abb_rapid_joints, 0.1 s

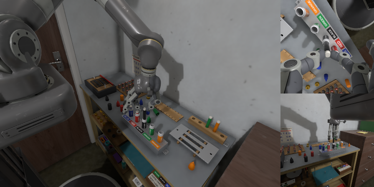R joints -44 59 -64 130 -86 -63 -15, 440 -76 170, -3 3 -100, -74 67 4, 7, tips 0 -16 174, 30 94 176, 0 15 177, -30 95 176. Torso joints 913. Base. Camera 80 -430 584, 57 61 -55, 74 -67 2
MoveAbsJ [-43.5,58.8,-63.8,129.9,-86.4,-62.6,-15.0], vmax, fine, tool0;
g_MoveTo 6.9;
Set_thumb [0.0,-15.6,174.2];
Set_index [30.3,94.4,176.0];
Set_middle [0.0,14.6,176.8];
Set_ring [-30.3,95.1,176.4];
Set_torso [913.4];
Set_base [0.0,0.0,0.0];

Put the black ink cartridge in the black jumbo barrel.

MoveAbsJ [-41.5,62.0,-60.1,129.2,-82.0,-61.1,-18.1], vmax, fine, tool0;
g_MoveTo 0.0;
Set_thumb [0.0,13.6,158.7];
Set_index [30.3,94.5,175.9];
Set_middle [0.0,-30.6,147.9];
Set_ring [-30.3,95.0,176.5];
Set_torso [912.5];
